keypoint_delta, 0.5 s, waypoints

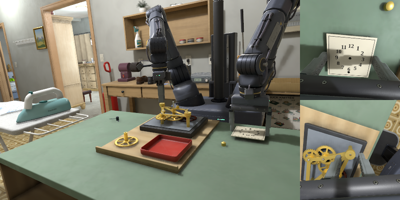R 36 199 892, 0 100 0, 18 0 98, 38. L 321 287 679, 0 100 0, -84 0 54, 99. Base. Camera 311, -2 22 97, 100 8 0

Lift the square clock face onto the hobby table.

R500514501 L499508499508499496492499506 B500500500
